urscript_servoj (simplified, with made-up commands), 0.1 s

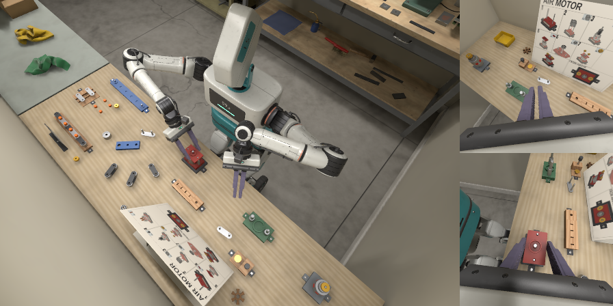R joints 109 45 -98 125 -71 56 -10, 355 -22 104, 3 52 -86, 100 -5 1, 55. L joints 141 54 -106 129 -86 101 102, 411 287 223, 47 33 -82, 57 -82 0, 9. Torso joints 286. Base. Camera 700 456 1151, -38 -29 -88, -65 76 3
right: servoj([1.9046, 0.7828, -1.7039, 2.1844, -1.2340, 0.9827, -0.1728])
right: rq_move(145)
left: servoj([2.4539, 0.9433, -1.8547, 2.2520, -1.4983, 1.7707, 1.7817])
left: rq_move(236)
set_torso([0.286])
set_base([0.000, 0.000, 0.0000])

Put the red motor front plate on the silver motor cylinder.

right: servoj([1.9011, 0.7834, -1.7072, 2.1867, -1.2407, 0.9785, -0.1713])
right: rq_move(160)
set_base([0.000, 0.000, 0.0002])
